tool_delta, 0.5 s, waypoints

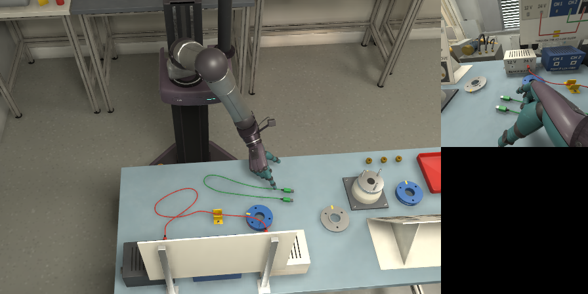R 213 1397 902, 64 76 -13, -20 0 -98, 71, tips 14 -12 123, 15 104 124, 6 44 74, -10 40 66, -21 39 60. Base. Camera 1471, 0 81 59, 100 -1 0

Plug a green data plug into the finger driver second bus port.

R503518547503500497476t500517502i500482502m500500500r500500499l500500499
